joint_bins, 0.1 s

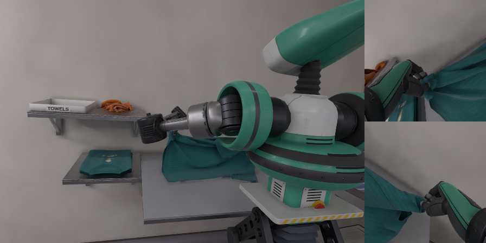R joints 65 56 -66 87 41 -43 43, 656 -304 1052, 33 0 -95, 95 0 33, 0, tips 19 47 122, 16 61 126, 3 50 124, -13 49 122, -27 51 109. L joints 63 50 -63 88 34 -48 47, 662 254 1054, 34 0 -94, -94 1 -34, 2, tips 16 -41 123, 20 -59 126, 3 -57 126, -13 -51 122, -27 -52 109. Torso joints 355. Base. Camera -484 488 1354, 95 -23 -19, -22 -97 9

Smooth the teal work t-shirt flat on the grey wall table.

131 129 126 129 130 127 128 0 128 128 128 128 128 128 128 128 128 128 128 128 128 128 128 132 130 126 130 130 126 129 0 128 128 128 128 128 128 128 128 128 128 128 128 128 128 128 125 128 128 128
